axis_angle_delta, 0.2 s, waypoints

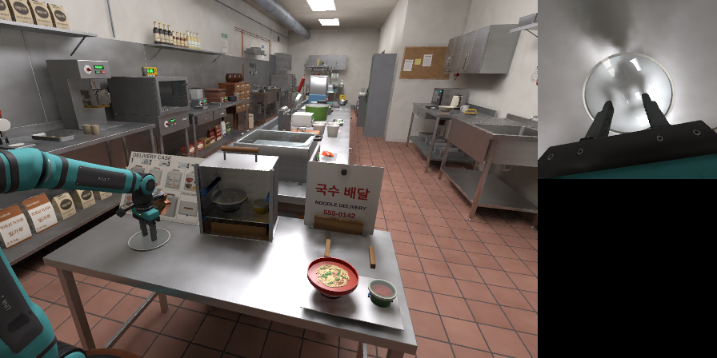R 495 -102 22, 0 0 -100, 51 86 0, 50. Base. Camera -412 -630 634, 93 5 -36, 6 -100 1

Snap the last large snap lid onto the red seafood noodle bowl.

position: -3.2 -5.1 -0.3; rotation: -0.88 0.44 0.17 0.3; gripper: 5.0
base: 0.0 0.0 0.0
